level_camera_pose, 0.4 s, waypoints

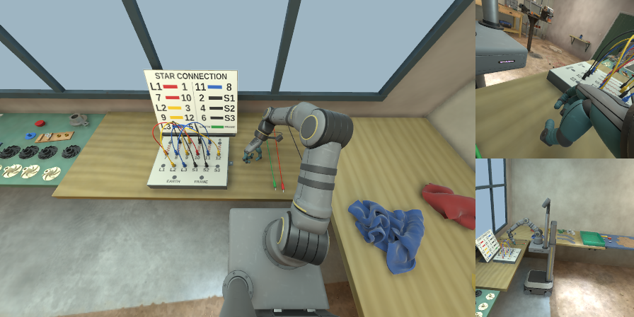R 71 622 380, 13 91 -39, -94 -1 -33, 14, tips 14 21 90, 14 58 92, 5 37 63. Base. Head 0 57. Camera 664, 0 84 54, 100 0 0
R518655345513591461406499467014t500500500i500500500m500500500 B500500500 E500500

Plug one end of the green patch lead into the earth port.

R531657330503570428400500495014t500499500i499501499 E499500
